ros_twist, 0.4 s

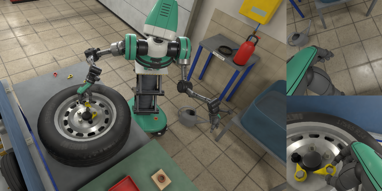R 462 -494 220, 41 16 -90, 38 -92 1, 13, tips 17 26 124, 16 63 125, 6 45 62, -11 43 55, -23 42 50. L 618 371 132, 55 -10 -83, 55 -70 45, 96, tips 15 12 123, 21 -106 124, 4 -106 125, -13 -107 122, -28 -104 102. Base. Camera 1251 -294 1185, -66 14 -74, 8 99 11

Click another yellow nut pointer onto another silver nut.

right_twist: {linear: {x: 0.031, y: 0.009, z: -0.025}, angular: {x: 0.00, y: 0.00, z: 0.02}}
right_gripper: {position: 0.000}
right_thumb: {thumb_x: 0.000, thumb_y: 0.000, thumb_z: 0.000}
right_index: {index_x: 0.000, index_y: 0.000, index_z: 0.000}
right_middle: {middle_x: 0.000, middle_y: 0.000, middle_z: 0.000}
right_ring: {ring_x: 0.000, ring_y: 0.000, ring_z: 0.000}
right_little: {little_x: 0.000, little_y: 0.000, little_z: 0.000}
left_twist: {linear: {x: 0.000, y: 0.000, z: 0.000}, angular: {x: 0.00, y: 0.00, z: 0.00}}
left_gripper: {position: 0.096}
left_thumb: {thumb_x: 0.000, thumb_y: 0.000, thumb_z: 0.000}
left_index: {index_x: 0.000, index_y: 0.000, index_z: 0.000}
left_middle: {middle_x: 0.000, middle_y: 0.000, middle_z: 0.000}
left_ring: {ring_x: 0.000, ring_y: 0.000, ring_z: 0.000}
left_little: {little_x: 0.000, little_y: 0.000, little_z: 0.000}
cmd_vel: {linear: {x: 0.000, y: 0.000}, angular: {z: 0.000}}
